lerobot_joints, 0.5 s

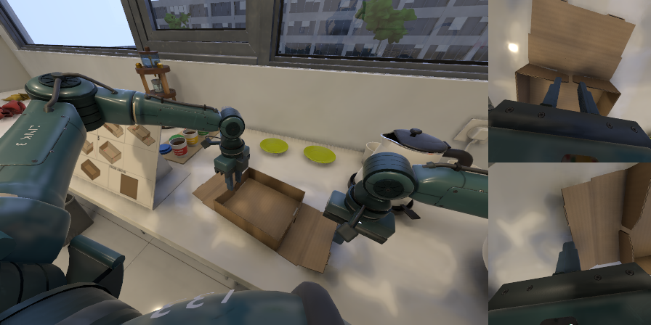R joints 93 40 -97 120 89 -84 95, 373 -120 49, 1 1 -100, 25 97 1, 0. L joints 107 43 -115 105 100 -75 -47, 451 189 56, 0 0 -100, 97 -26 0, 32. Torso joints 248. Base. Head 20 38. Camera 108 28 438, 74 27 -62, 35 -94 0
{"right_j1.pos": 93.4, "right_j2.pos": 39.6, "right_j3.pos": -97.1, "right_j4.pos": 119.8, "right_j5.pos": 89.3, "right_j6.pos": -84.0, "right_j7.pos": 94.5, "right_grip.pos": 0, "left_j1.pos": 107.4, "left_j2.pos": 42.8, "left_j3.pos": -114.5, "left_j4.pos": 104.5, "left_j5.pos": 99.8, "left_j6.pos": -74.9, "left_j7.pos": -47.2, "left_grip.pos": 29, "t1.pos": 247.7, "forward.pos": 0.0, "left.pos": 0.0, "turn_left.pos": 0.0, "pan.pos": 20.2, "tilt.pos": 38.5}

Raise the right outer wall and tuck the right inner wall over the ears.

{"right_j1.pos": 90.6, "right_j2.pos": 40.5, "right_j3.pos": -99.0, "right_j4.pos": 119.5, "right_j5.pos": 85.9, "right_j6.pos": -82.3, "right_j7.pos": 93.7, "right_grip.pos": 0, "left_j1.pos": 106.2, "left_j2.pos": 43.0, "left_j3.pos": -115.5, "left_j4.pos": 104.6, "left_j5.pos": 98.1, "left_j6.pos": -73.3, "left_j7.pos": -47.2, "left_grip.pos": 33, "t1.pos": 246.7, "forward.pos": 0.0, "left.pos": -0.1, "turn_left.pos": 0.0, "pan.pos": 20.2, "tilt.pos": 38.5}
